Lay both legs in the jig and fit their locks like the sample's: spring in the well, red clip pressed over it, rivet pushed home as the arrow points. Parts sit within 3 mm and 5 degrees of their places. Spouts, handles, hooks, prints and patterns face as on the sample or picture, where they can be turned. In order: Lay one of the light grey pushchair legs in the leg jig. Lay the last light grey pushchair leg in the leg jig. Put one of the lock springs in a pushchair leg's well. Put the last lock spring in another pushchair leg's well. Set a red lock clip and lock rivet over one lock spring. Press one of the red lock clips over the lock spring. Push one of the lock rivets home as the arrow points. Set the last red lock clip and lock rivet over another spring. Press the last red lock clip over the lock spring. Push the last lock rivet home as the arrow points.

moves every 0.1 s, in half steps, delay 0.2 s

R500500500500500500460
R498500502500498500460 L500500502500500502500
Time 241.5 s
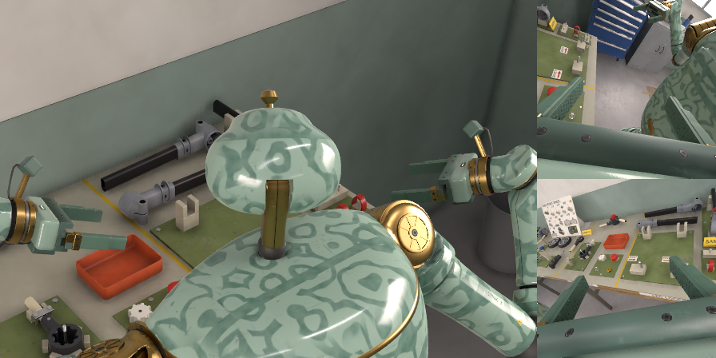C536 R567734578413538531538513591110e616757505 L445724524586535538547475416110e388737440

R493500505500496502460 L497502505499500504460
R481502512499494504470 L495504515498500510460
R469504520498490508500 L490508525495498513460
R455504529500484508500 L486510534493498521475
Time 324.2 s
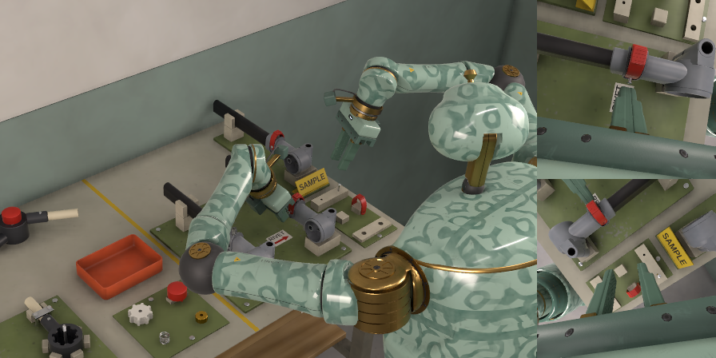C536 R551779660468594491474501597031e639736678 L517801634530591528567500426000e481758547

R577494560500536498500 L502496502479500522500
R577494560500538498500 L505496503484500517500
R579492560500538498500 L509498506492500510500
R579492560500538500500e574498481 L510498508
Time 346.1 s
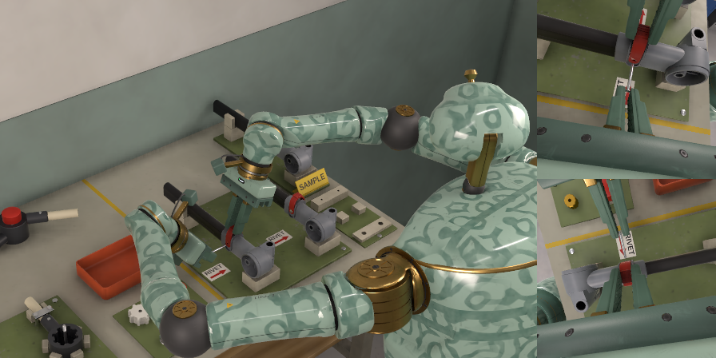C536 R490791606475594476431501573015e574742639 L480801599550573547569500428006e477757505

L505500505
L507500506
L508500508
L510500508
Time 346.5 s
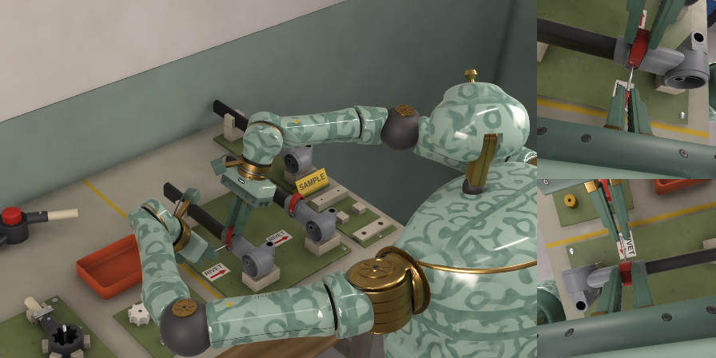C536 R490791606475594476431501573015e574742639 L481801600549573547569500428006e477757505

L512500509
L510498508
L509500506500502498500
hold
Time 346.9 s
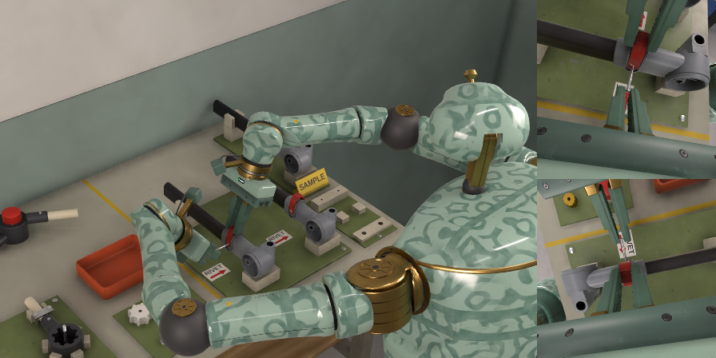C536 R490791607476594476431501573015e574742639 L482801601549573547569500428006e477758506

hold
hold
L507500506
L509500506
L512500509
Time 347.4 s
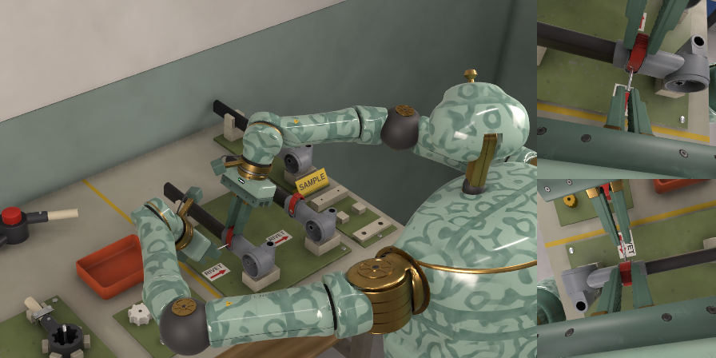C536 R490791607476594476431501573015e574742639 L482801601550573547569500428006e477758506

L514500511
L514500511
L514500511
L514500511
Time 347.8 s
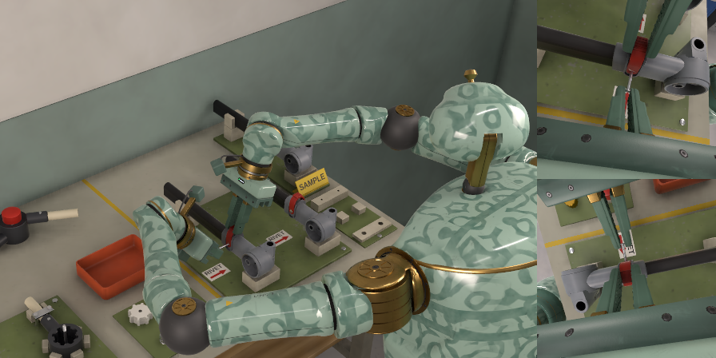C536 R490791607476594476431501573015e574742639 L483801603550573547569500428006e476758507

L514500511
L514500511
L516500512
L516500512
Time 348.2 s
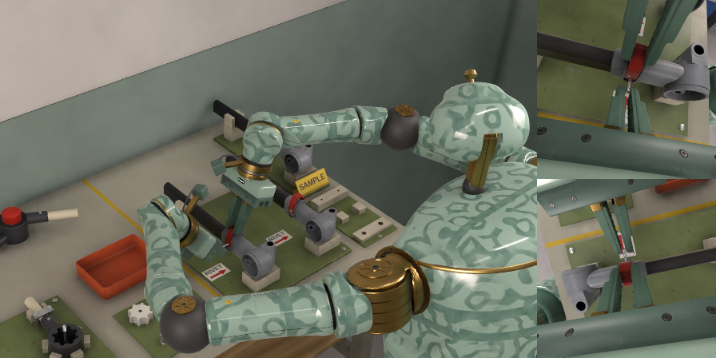C536 R490791607476594476431501573015e574742639 L485801604550573547569500428006e476758508

L514500509
L513500507
L509500506
hold
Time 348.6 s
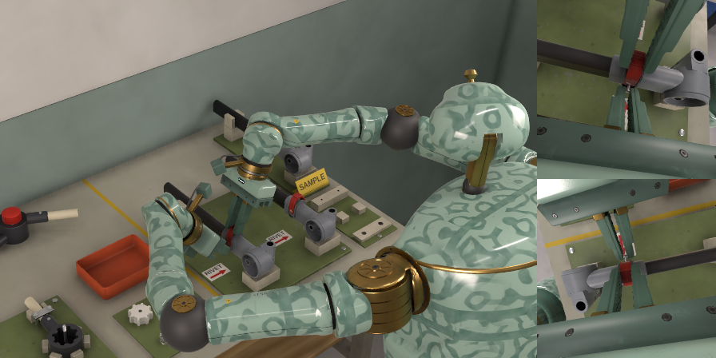C536 R490791607476594476431501573015e574742639 L486801605550573547569500428006e476758509

hold
hold
L503500503
R500504500500502500516 L504500501500500500510
R505498503 L502500500500500500508
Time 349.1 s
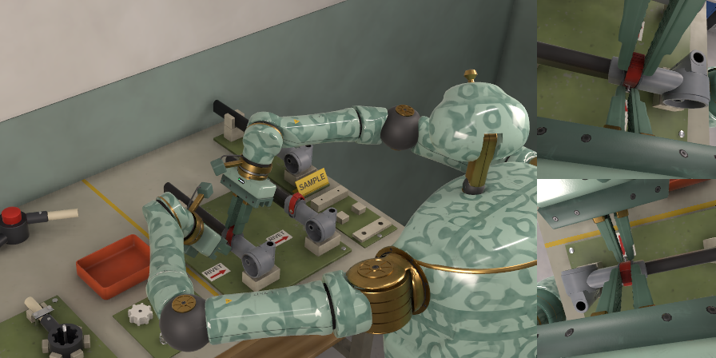C536 R490791607476594476431501573015e574742639 L487801605550573547569500427006e476758509

R514484509500504500500 L500500500
R528466523500508500500 L497498497498500502500
R540458533500514500500 L495498495497500503500
R556458545500520500500 L493500492494500507500
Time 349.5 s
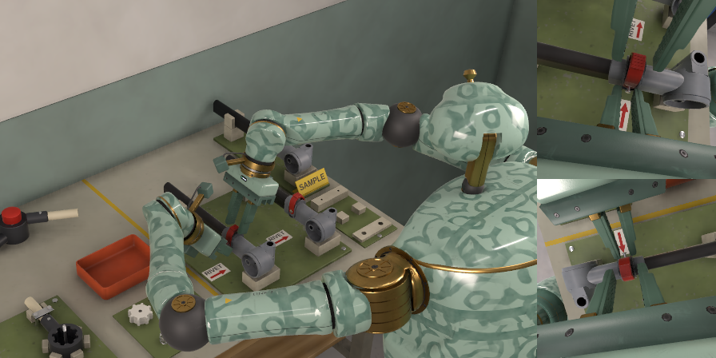C536 R494787610475594477435501576031e577740643 L486801605549574546569500427014e476758509

R568462554500522498500 L490500490489500512500
R575472561500524498500 L492498490484500517500
R578484564500526500500 L495496493479502522486
R581492567500528500500 L497498495476502525500
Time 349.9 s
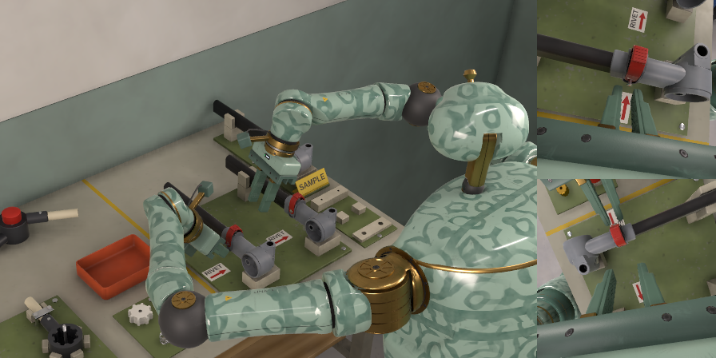C536 R506781620472594482446501584031e590735657 L484801604544580541569500427014e476756510

R583494569500528498500 L498498498476502525500e495466534
R585494570498528498500 L500498498476500527500
R585494568498528498500 L500496500476500527500
R585494570500530498500 L503496503478502524500
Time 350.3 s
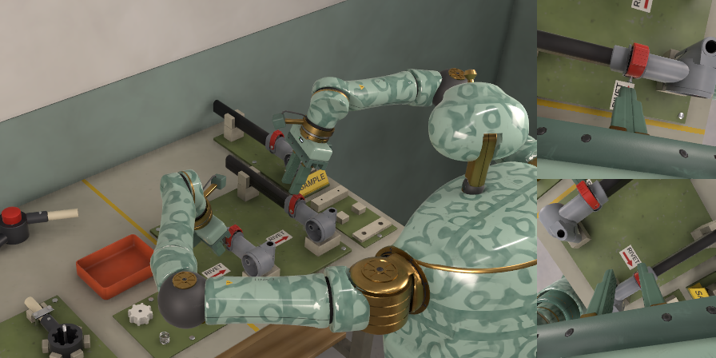C536 R525779636468594488467501594031e608734670 L484801603525594523568500427000e475749516

R585494570500530498500 L505496503484502517500
R585494570500528498500 L507498506492500510500
R585494570500528500500 L510500508
R585496570500528500500 L512500509
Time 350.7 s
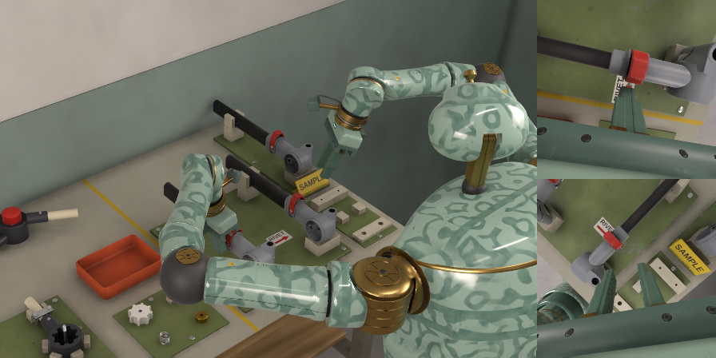C536 R543778651467594495488501599031e628734676 L485800604515598514567500426000e475745523

R585494570500528498500 L514498511
R587494570500530498500 L514498511
R587494570500530498500 L512498509
R585496570500528498500
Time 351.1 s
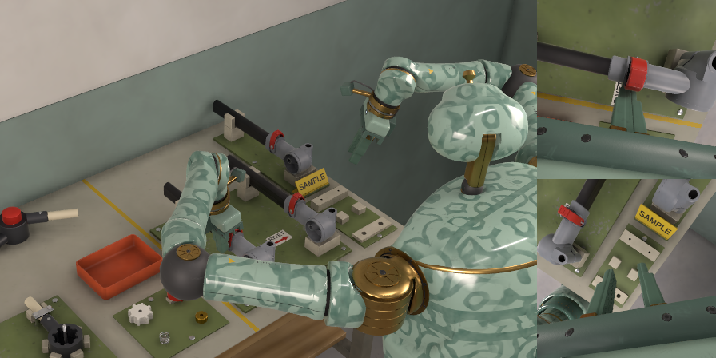C536 R558777664466594501506501600031e648735678 L486800605514598513568500426000e475745525

R585494568500528498500
R585494568500528500500
R585494570500528500500
R587496570500528498500
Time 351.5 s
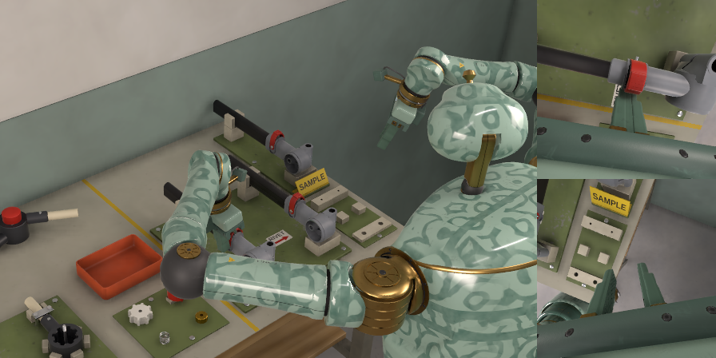C536 R578775680468594509529501596031e666737675 L486801605514598513568500426000e475745525

R587496568500528498500
R578494562500526498500
R566494553500522500500
R547496539502516500500
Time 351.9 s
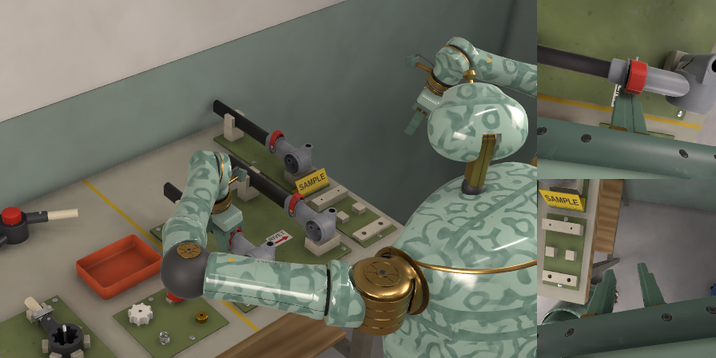C536 R594774694471594515547500588031e679740669 L486801605514598513568500426000e475745526

R529498525502510498500
R514500511500504498500
hold
hold
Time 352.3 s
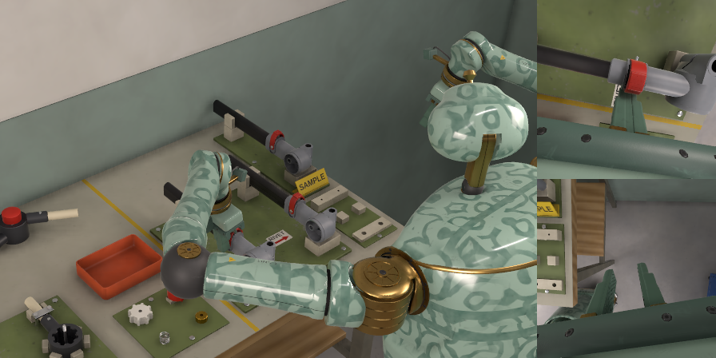C536 R599774698472594517552500585031e683741667 L486801605514598513568500426000e475745526

hold
hold
R504500501
hold
R503500503
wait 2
